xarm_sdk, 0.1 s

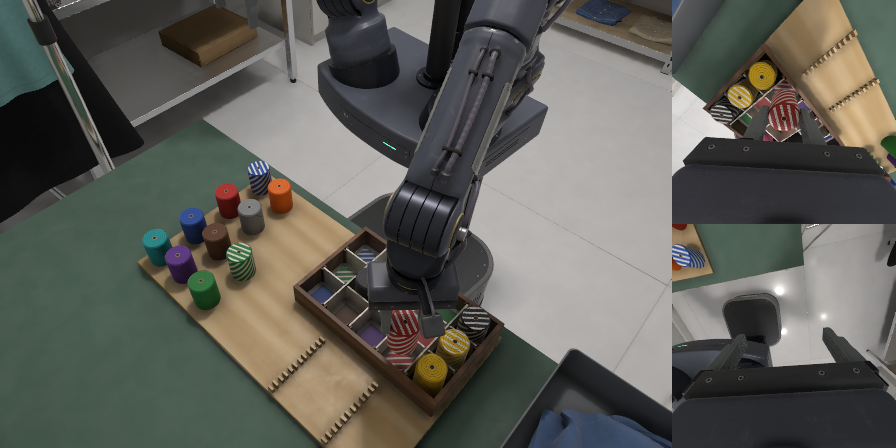R 281 -300 261, 0 0 -100, 0 -100 0, 110. L 495 395 135, 0 0 -100, 76 -65 0, 44. Base. Camera 806 611 780, -43 -49 -76, -75 66 -1
right.set_servo_cartesian([281.0, -300.5, 261.1, 180.0, 0.1, 0.0])
right.set_gripper_position(850)
left.set_servo_cartesian([494.7, 394.9, 135.0, -179.9, -0.1, 49.3])
left.set_gripper_position(336)
base.move(0.0, 0.0, 0.0)

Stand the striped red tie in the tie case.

right.set_servo_cartesian([281.1, -300.4, 261.1, 180.0, 0.0, 0.0])
left.set_servo_cartesian([494.0, 394.1, 117.9, -180.2, 0.0, 49.3])
left.set_gripper_position(299)
